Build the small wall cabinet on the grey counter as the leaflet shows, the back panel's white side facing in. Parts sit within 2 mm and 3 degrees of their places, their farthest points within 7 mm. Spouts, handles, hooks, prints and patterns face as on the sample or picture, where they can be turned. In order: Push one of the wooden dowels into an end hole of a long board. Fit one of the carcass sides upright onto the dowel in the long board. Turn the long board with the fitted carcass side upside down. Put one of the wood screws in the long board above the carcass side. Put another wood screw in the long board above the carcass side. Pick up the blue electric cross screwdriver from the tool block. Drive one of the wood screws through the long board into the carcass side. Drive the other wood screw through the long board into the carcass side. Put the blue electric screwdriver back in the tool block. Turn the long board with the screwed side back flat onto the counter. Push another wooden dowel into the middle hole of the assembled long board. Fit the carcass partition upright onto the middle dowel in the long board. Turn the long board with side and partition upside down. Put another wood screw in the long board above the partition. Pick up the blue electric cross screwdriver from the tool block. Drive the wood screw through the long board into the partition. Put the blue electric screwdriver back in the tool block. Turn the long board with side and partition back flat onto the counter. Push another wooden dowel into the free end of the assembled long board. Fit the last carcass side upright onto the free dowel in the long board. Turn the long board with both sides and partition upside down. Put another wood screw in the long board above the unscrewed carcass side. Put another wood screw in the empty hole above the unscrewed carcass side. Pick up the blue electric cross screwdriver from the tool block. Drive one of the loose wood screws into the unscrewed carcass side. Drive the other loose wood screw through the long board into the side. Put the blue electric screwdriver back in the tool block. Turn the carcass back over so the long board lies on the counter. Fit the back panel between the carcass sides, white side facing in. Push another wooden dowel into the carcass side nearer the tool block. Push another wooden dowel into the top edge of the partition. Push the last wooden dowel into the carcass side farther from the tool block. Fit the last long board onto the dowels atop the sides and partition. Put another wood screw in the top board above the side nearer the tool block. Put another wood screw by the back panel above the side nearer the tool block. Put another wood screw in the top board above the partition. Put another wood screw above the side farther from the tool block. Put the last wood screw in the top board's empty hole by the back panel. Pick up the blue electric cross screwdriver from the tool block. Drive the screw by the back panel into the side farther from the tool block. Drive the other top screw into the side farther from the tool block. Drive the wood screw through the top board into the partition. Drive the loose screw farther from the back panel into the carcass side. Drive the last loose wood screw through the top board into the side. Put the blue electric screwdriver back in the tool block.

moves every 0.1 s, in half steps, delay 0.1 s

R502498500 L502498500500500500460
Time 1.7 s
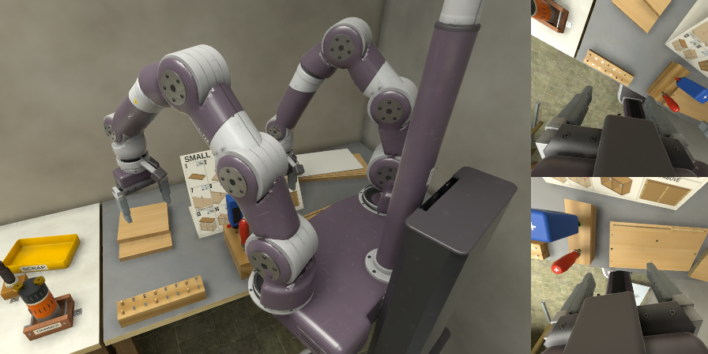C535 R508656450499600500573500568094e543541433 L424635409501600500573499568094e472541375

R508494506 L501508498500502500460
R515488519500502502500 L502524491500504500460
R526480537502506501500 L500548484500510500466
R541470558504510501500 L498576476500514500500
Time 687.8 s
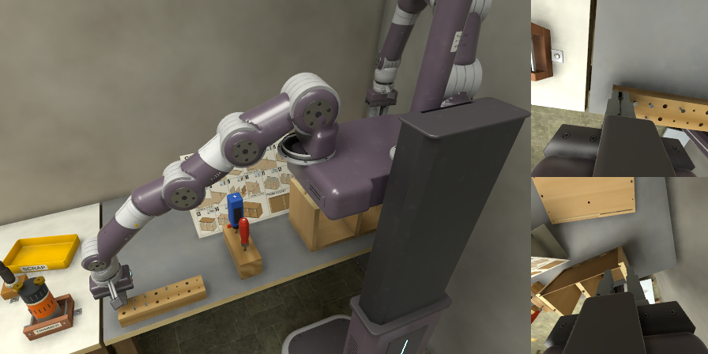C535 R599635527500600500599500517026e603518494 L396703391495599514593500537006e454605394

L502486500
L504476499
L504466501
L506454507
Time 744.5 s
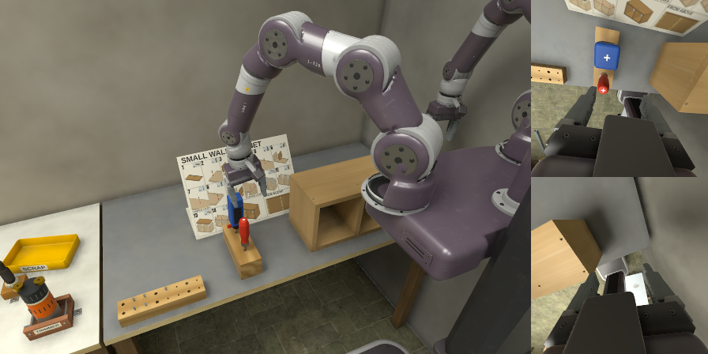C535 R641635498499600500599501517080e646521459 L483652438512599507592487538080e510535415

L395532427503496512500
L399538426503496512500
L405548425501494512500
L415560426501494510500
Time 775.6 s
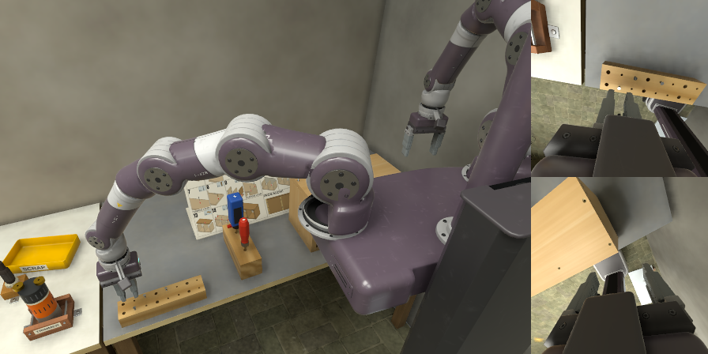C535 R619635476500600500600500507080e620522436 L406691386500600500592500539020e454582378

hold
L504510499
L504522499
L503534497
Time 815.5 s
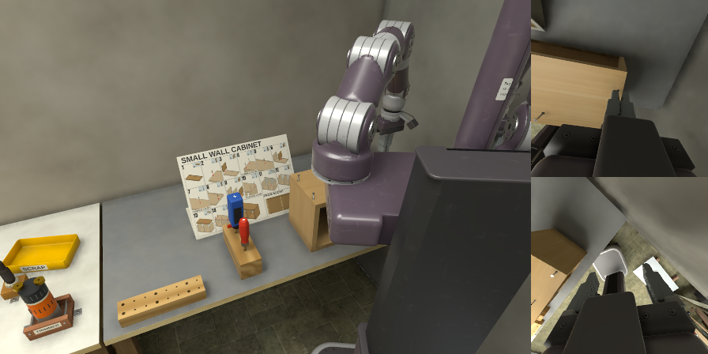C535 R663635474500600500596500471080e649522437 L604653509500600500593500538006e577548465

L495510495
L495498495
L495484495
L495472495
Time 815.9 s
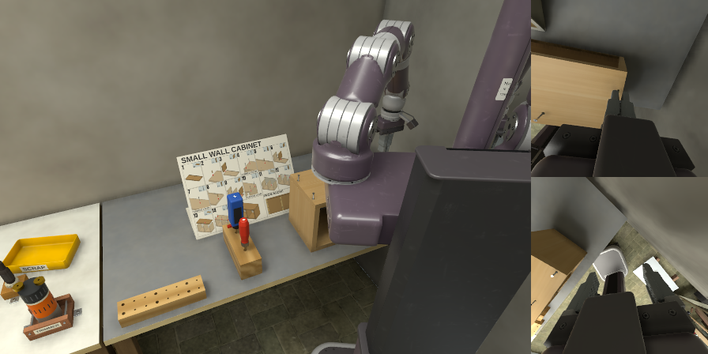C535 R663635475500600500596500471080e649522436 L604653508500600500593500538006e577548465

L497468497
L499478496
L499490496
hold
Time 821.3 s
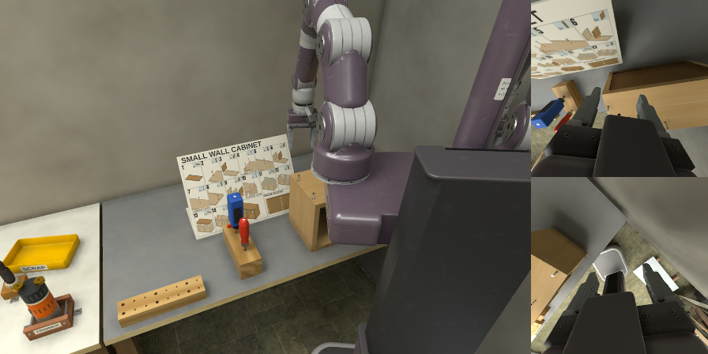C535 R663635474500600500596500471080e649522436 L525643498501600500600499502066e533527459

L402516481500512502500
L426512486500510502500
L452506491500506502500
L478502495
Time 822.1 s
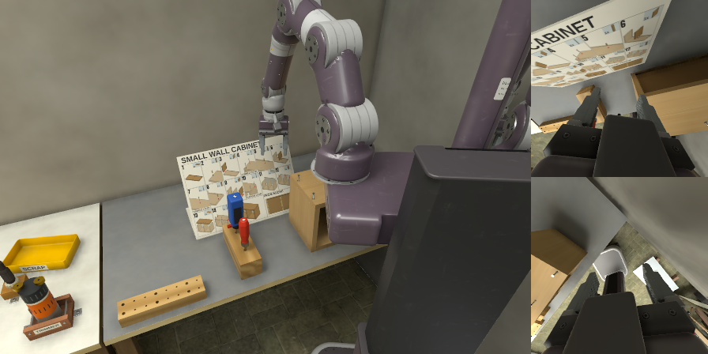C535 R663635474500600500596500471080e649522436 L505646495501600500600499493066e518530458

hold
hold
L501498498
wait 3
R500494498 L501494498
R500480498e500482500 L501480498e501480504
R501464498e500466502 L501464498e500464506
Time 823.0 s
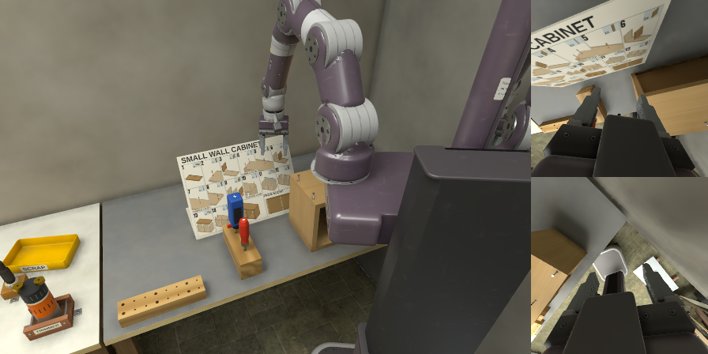C535 R662635474500600500596500471080e649522436 L505646495501600500600499493066e518530458

R501454498e500454502 L500454498e499454504
R501452496e500454502 L500450498e500454502
R500454498e500456502 L500454498e500456502
R500466498e501466504 L501466498e501468504
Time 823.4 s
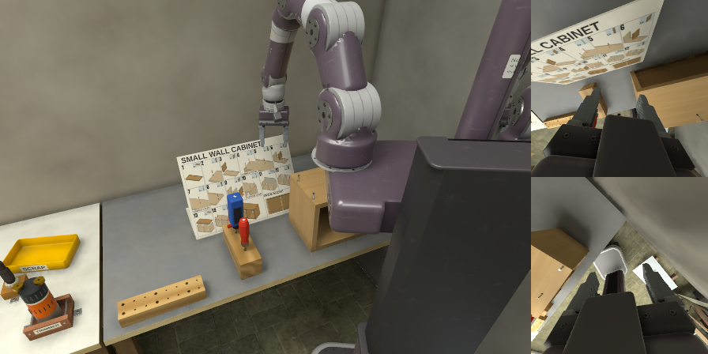C535 R663625474500600500596500471080e649512436 L505636495501600500600499493066e518521459

R500482498e501482504 L501482498e500484502
hold
hold
R501498498
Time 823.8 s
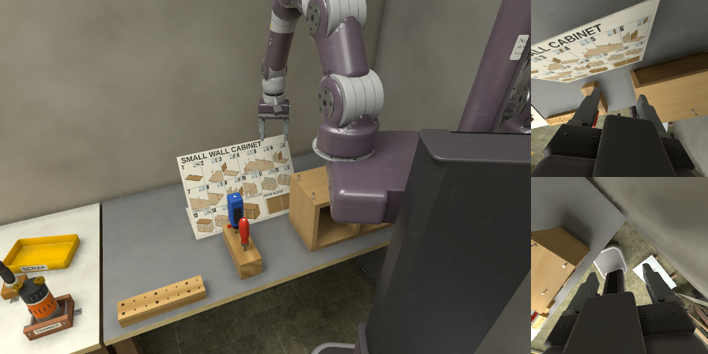C535 R662621474500600500596500471080e649508437 L505632495501600500600499493066e518516459

hold
hold
B500496506
B501488519
B503478534
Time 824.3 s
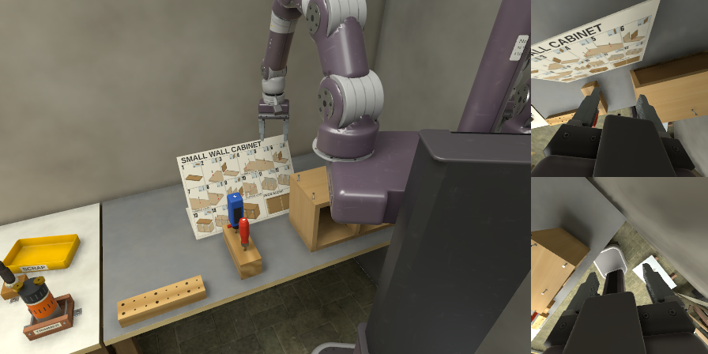C535 R662621475500600500596500471080e649508437 L505632494501600500600499493066e518516458

B504469547
B505461558
B506457566
B507455570
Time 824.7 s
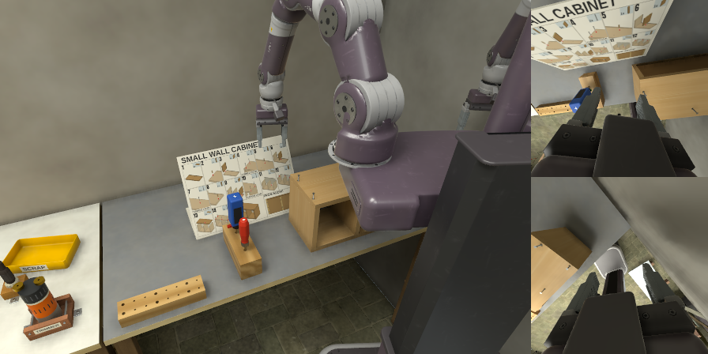C535 R662621485500600500599500485080e655508446 L504632483501600500600499507066e522516449

B507455570
B506457566
B506461560
B505467550
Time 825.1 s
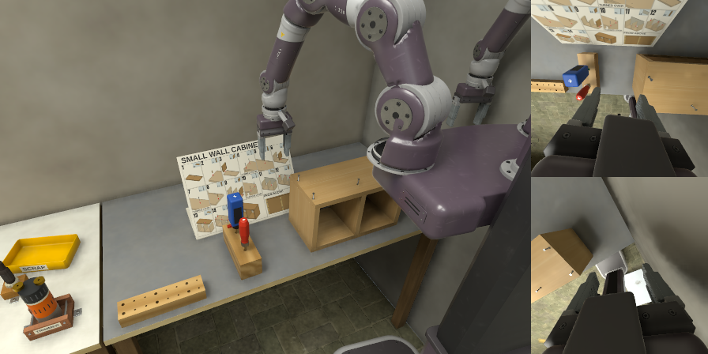C535 R660621501500600500600500505080e660508461 L505632466500600500596499528066e529516437

B503476537
B501487521
hold
L492500494500500500500
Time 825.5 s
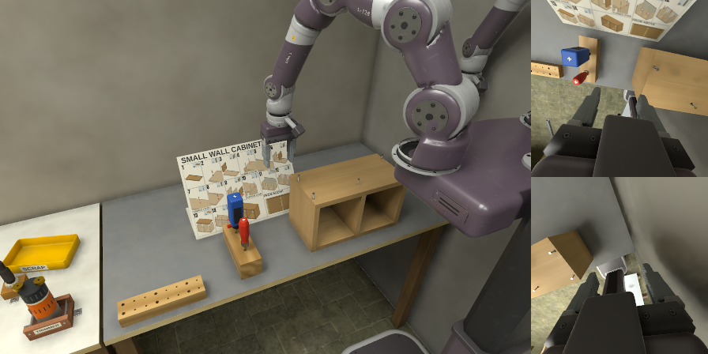C535 R657621510500600500599501517080e661508469 L508632457500600500592500539066e535516430

hold
hold
hold
hold
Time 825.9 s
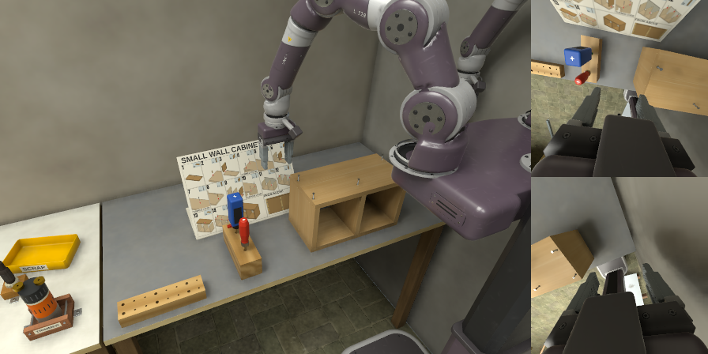C535 R656621509500600500599500517080e661508469 L506632456500600500592500538066e535516430

hold
hold
hold
L486506495
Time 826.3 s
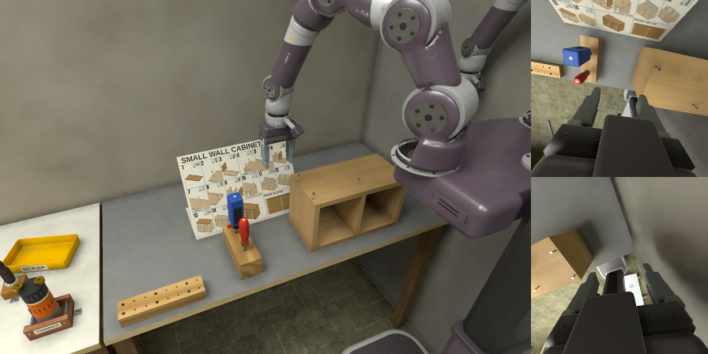C535 R657621510500600500599500517080e661508469 L507632457500600500592500538066e535516431

L471512493
L450524490
L429534489
L412542485
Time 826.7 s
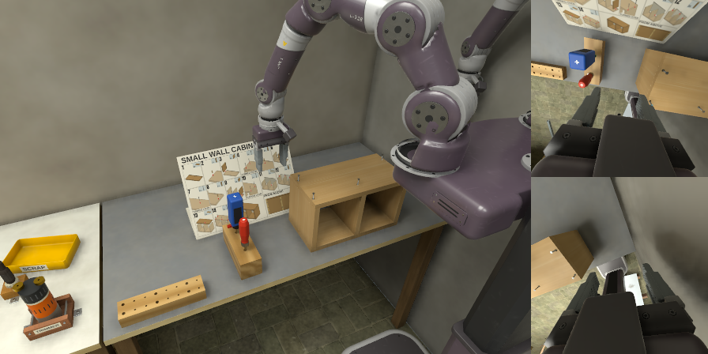C535 R656621509500600500599500517080e661508469 L500635456500600500592500539066e530520430

L402546481
L409544482
L426534486
L452520491
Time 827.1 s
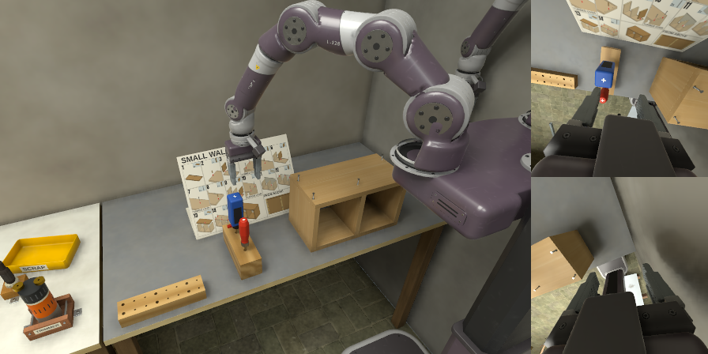C535 R656621509500600500599500517080e661508469 L481645453501600500592499538066e518534428

L474510494
L489504497
hold
hold
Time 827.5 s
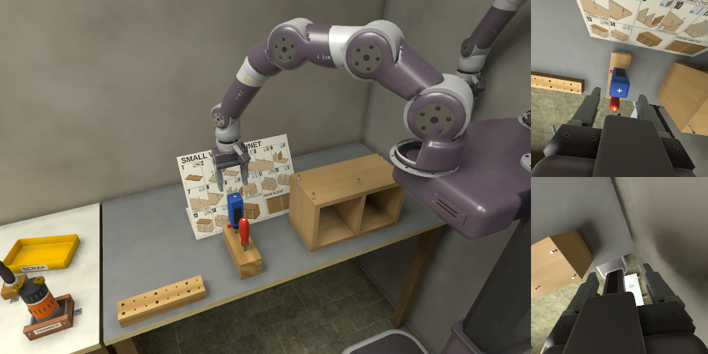C535 R656621509500600500599500517080e661508469 L473649452501600500592499538066e514541427

hold
hold
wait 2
L504496501
hold
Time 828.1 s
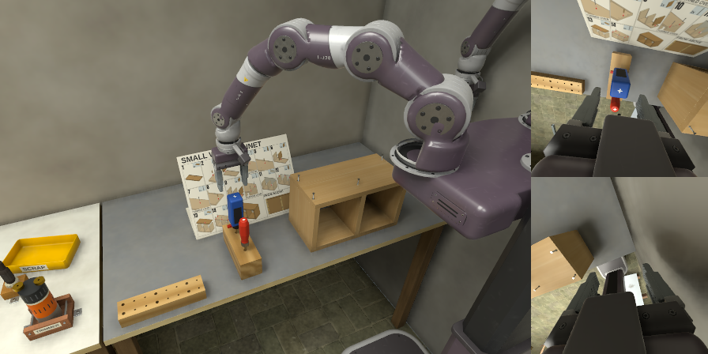C535 R656621509500600500599500517080e661508469 L473649452500600500592500538066e514541427

hold
hold
L503508497
L507520494
L509536494
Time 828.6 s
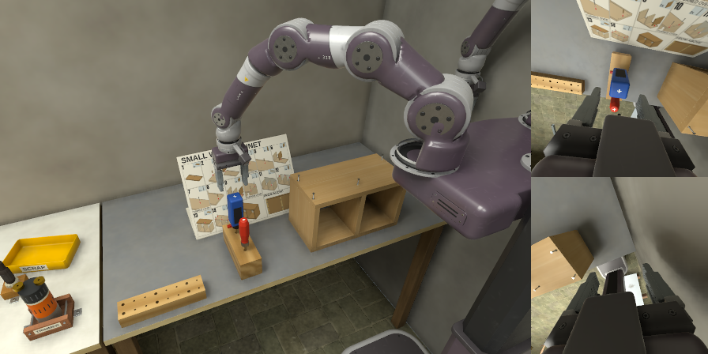C535 R656621509500600500599500517080e661508469 L473649452500600500592500538066e514541428

L507548494
L505554495
L503558497
L501560498
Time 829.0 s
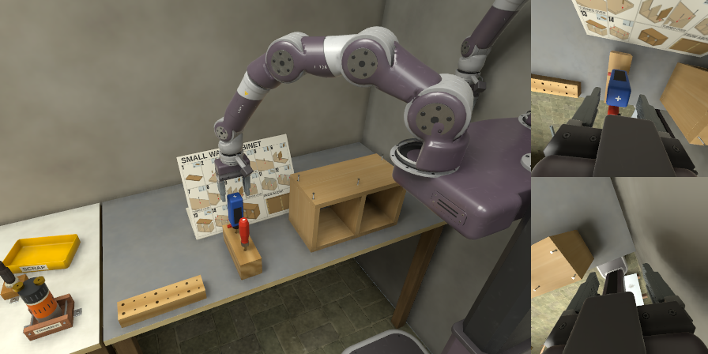C535 R656621509500600500599500517080e661508469 L474660451501600500592499538066e513549428

L501560498
L502554500
L504548499
L504532499
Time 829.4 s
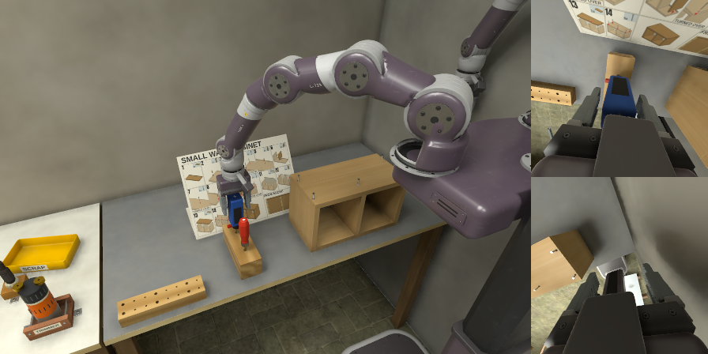C535 R656621509500600500599500517080e661508469 L474673451501600500592499538066e512561429

L502516500
hold
L501500498
hold
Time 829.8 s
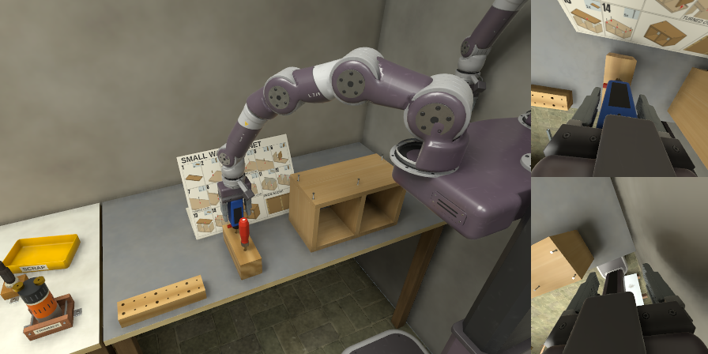C535 R656621509500600500599500517080e661508469 L474678451500600500592500538066e512566429

hold
L502496500500500500460
L502496500500500500460
L502498500500500500460
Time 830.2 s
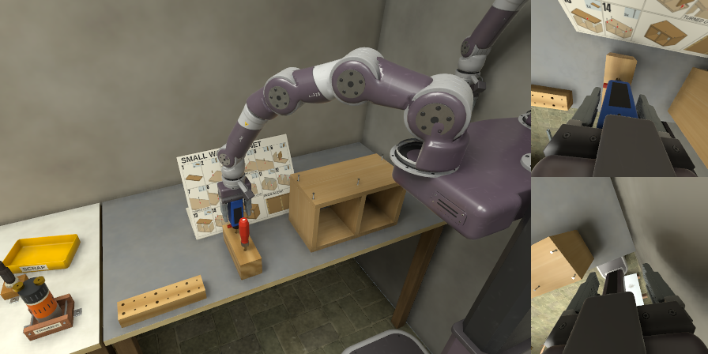C535 R656621509500600500599500517080e661508469 L474678451500600500592500538064e512566429

L504498499500500500490
L504498499500500500490
L504498499500500500490
hold
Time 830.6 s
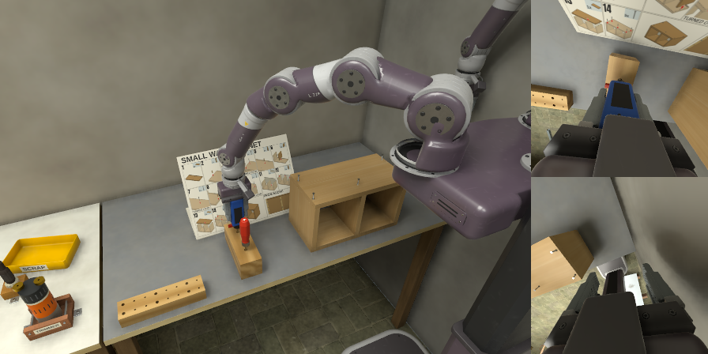C535 R656621509500600500599500517080e661508469 L474678451500600500592500539046e512566429

hold
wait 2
L503490497
L503480497
L501464498
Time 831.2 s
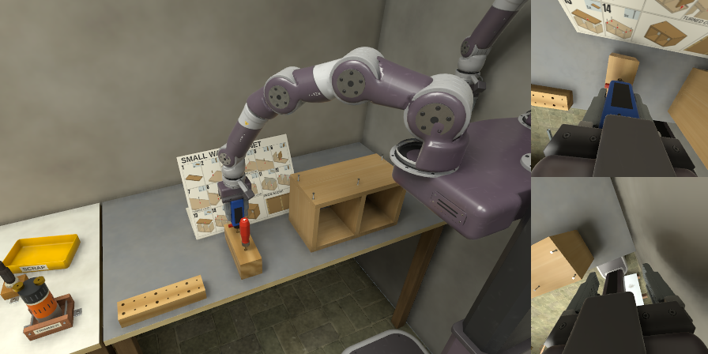C535 R656621509500600500599500517080e661508469 L474678451500600500592500538046e512565429

L501454498
L504442499
L504436499
L504432501
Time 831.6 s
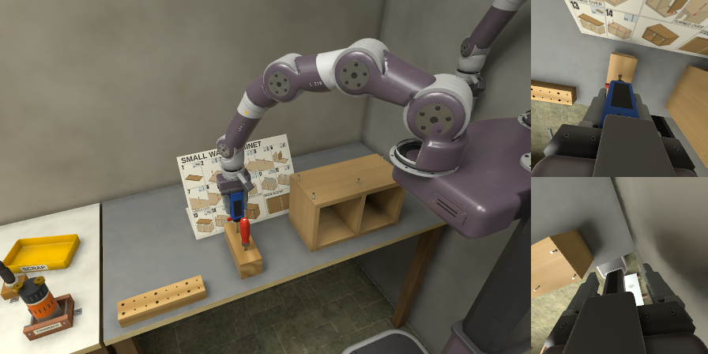C535 R656621509500600500599500517080e661508469 L474669451500600500592500539046e512557429

L507428502
L518424506
L532422511
L548418519
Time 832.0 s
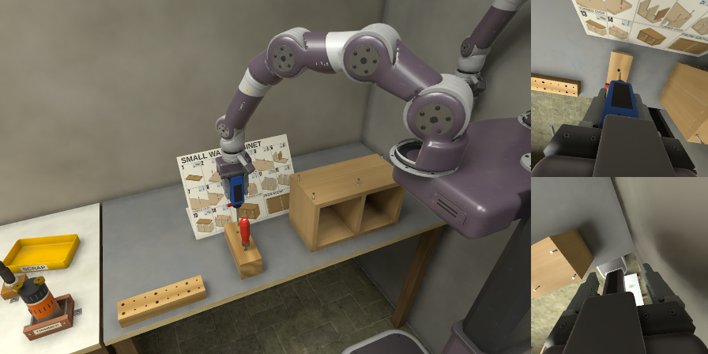C535 R656621509500600500599500517080e661508469 L476654452500600500592500539046e515543428

L560418524
L565418527
L565420527
L567420527
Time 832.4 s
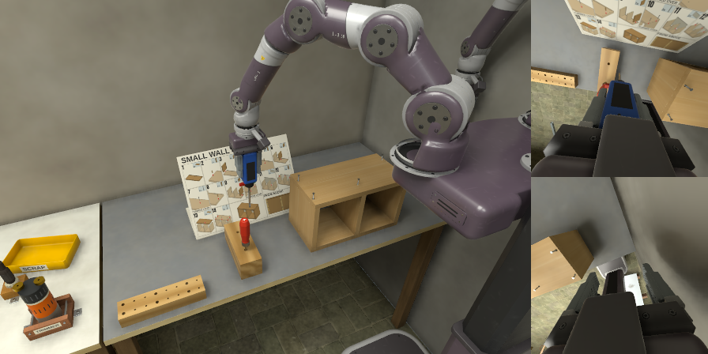C535 R656621509500600500599500517080e661508469 L487637456499600500592500539046e524526430

L567420527
L565420527
L565420527
L567426528
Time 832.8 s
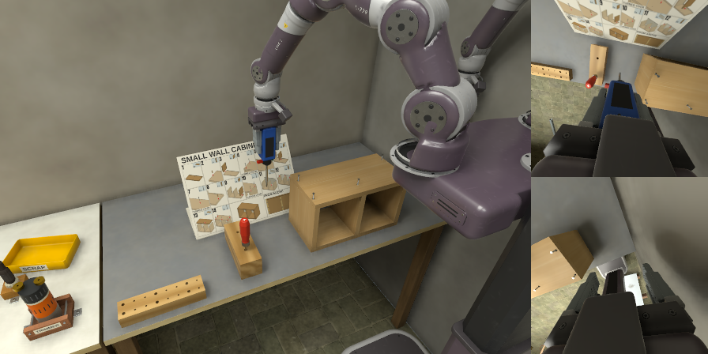C535 R656621509500600500599500517080e661508469 L501621462499600500592500539046e536512430

L572434531
L577450534
L584466537
L590482539
